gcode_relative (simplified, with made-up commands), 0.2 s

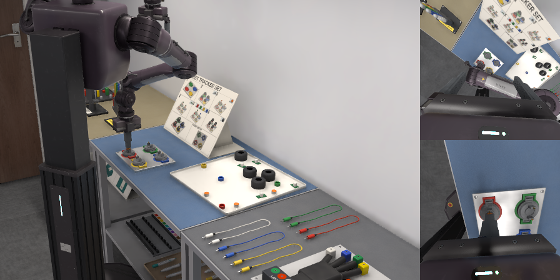R 322 30 56, 0 0 -100, 82 -57 0, 0. L 439 -48 502, 0 0 -100, 0 -100 0, 110. Base. Camera -1491 -1171 971, 84 38 -38, 41 -91 0

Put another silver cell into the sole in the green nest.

T1 G91 G1 X-0.6 Y-3.5 Z9.7 A0.0 B0.1 C-0.8 S0.0
